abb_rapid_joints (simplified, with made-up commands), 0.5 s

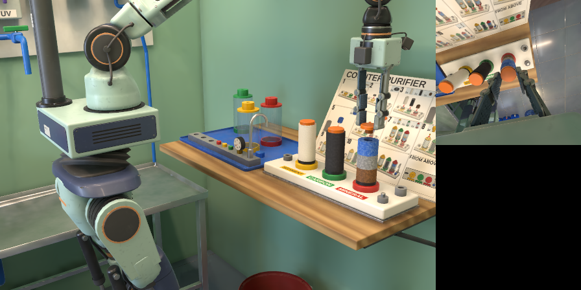R joints 25 49 -30 69 23 68 -55, 488 -407 210, -1 0 -100, -1 -100 0, 38. Torso joints 428. Base. Camera -385 -1095 479, 52 80 -29, 83 -56 -3
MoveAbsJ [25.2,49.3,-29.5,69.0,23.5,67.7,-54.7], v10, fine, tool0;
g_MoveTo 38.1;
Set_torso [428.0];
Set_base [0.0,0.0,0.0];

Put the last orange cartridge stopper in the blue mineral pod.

MoveAbsJ [25.5,51.0,-28.7,70.4,24.0,64.7,-55.1], v50, fine, tool0;
g_MoveTo 28.4;
